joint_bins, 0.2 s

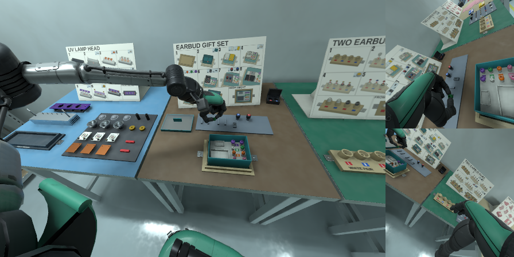R joints 92 135 -56 132 120 -68 -10, 302 -422 235, 0 0 -100, 98 21 0, 96, tips 15 -12 123, 21 106 124, 4 106 125, -13 107 122, -28 104 102. L joints 126 56 -120 116 80 -36 26, 529 111 83, 6 -5 -100, -76 65 -8, 1, tips 17 -34 106, 18 -57 108, 6 -44 70, -10 -41 63, -21 -40 56. Torso joints 178. Base. Camera 171 32 422, 62 30 -72, 36 -93 -8

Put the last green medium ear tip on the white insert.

128 128 128 128 128 128 128 255 128 128 128 128 128 128 128 128 128 128 128 128 128 128 128 123 126 132 125 160 135 79 0 128 128 128 128 128 128 128 128 128 128 128 128 128 128 128 128 128 128 128
